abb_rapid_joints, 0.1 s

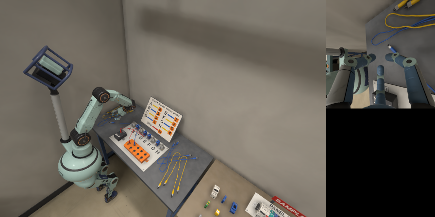R joints 2 24 104 33 81 27, 350 119 115, -48 55 -69, 48 -49 -73, 27, tips 0 -22 147, 19 10 146, -18 10 146. Torso joints 262. Base. Camera -207 -948 1191, 60 48 -64, 67 -74 7
MoveAbsJ [2.3,24.4,103.9,32.7,81.0,27.4], vmax, fine, tool0;
g_MoveTo 26.8;
Set_thumb [0.0,-21.8,146.7];
Set_index [18.9,10.4,146.4];
Set_middle [-18.1,10.5,146.2];
Set_torso [262.1];
Set_base [0.0,0.0,0.0];

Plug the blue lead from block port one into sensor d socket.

MoveAbsJ [2.1,29.9,105.4,37.6,77.1,28.0], vmax, fine, tool0;
g_MoveTo 27.0;
Set_index [19.3,10.8,146.6];
Set_middle [-18.1,10.4,146.2];
